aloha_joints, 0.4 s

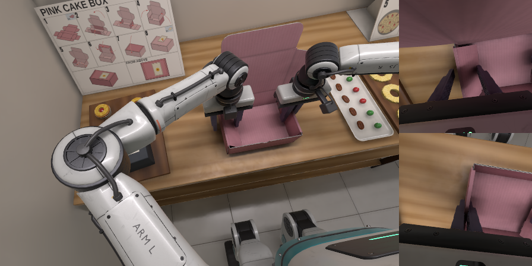R joints 94 16 -105 85 -85 78 -111, 479 -49 20, 0 -2 -100, 0 100 -2, 7. L joints 99 35 -107 96 97 -77 58, 482 159 43, 0 -1 -100, -1 -100 1, 60. Torso joints 322. Base. Camera 209 248 627, 41 0 -91, -17 -98 -8
[1.731, 0.612, -1.870, 1.667, 1.691, -1.340, 1.009, 0.47, 1.649, 0.275, -1.830, 1.491, -1.483, 1.363, -1.945, 0.05, 0.322, 0.000, 0.000, 0.000]

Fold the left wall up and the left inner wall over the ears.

[1.713, 0.623, -1.885, 1.667, 1.664, -1.331, 1.004, 0.47, 1.643, 0.256, -1.838, 1.474, -1.485, 1.370, -1.945, 0.06, 0.322, 0.000, 0.000, -0.001]
